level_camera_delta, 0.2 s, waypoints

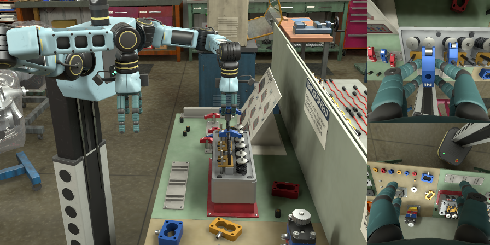R -153 432 1036, 0 100 0, -3 0 100, 112, tips 19 -66 131, 19 66 131, -19 66 131, -19 -66 131. L 150 567 1412, 0 100 0, -8 0 -100, 16, tips 19 16 131, 19 -17 131, -19 -17 130, -19 15 130. Base. Camera 831, -1 40 92, 100 2 0

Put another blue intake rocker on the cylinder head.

R500500501500501500500t500500500i500500500m500500500r500500500 L500551500500500500486t500485494i500524488m500522489r500478490 B500500500
